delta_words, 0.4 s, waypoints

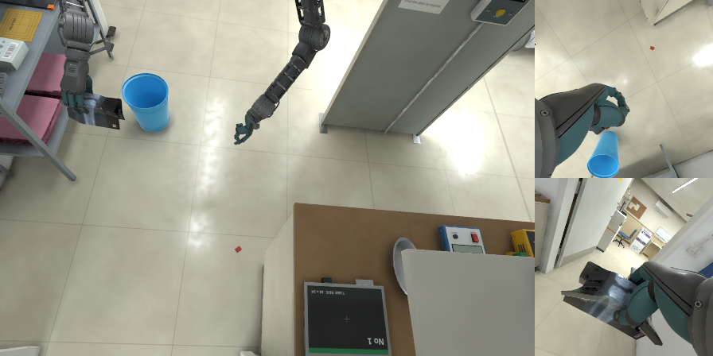R -441 888 621, -2 98 -21, -12 -21 -97, 30, tips 15 23 124, 21 67 125, 4 68 125, -13 63 122. L 13 1191 750, -88 46 -7, -46 -89 -5, 0, tips 33 -78 94, 28 -110 121, 6 -40 64, -10 -37 59. Base. Camera 1910, 13 90 42, 99 -15 0

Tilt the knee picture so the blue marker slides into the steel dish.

R right 0 close 15t499507499i501497500m500497499r500500499 L right 0 tipaway 0t499500500i500500500m500500500r500500500 B507501515
